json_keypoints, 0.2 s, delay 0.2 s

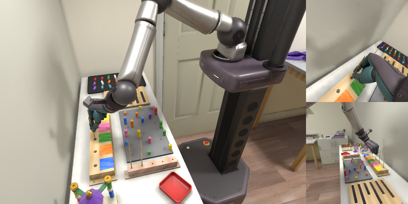R 677 101 90, 33 9 -94, 38 -92 5, 0, tips 16 39 125, 17 53 126, 7 44 68, -10 41 61, -22 41 55. Base. Camera 614 699 611, -23 -78 -59, -96 29 -1
{"arm": {"points": [637.3, 90.4, 202.4, 672.8, 110.5, 89.1, 680.5, 92.0, 90.0], "thumb": [15.9, 39.2, 124.7], "index": [16.8, 53.1, 126.1], "middle": [6.5, 43.7, 68.0], "ring": [-9.9, 40.7, 60.5], "little": [-21.8, 40.6, 54.8]}, "base": [0.0, 0.0, 0.000]}

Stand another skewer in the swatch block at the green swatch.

{"arm": {"points": [637.6, 90.1, 200.0, 673.1, 110.3, 86.7, 680.8, 91.8, 87.6], "thumb": [17.0, 45.2, 122.9], "index": [17.5, 48.3, 124.8], "middle": [6.5, 43.7, 67.9], "ring": [-10.0, 40.2, 61.2], "little": [-21.5, 40.6, 54.7]}, "base": [-0.1, 0.0, 0.000]}
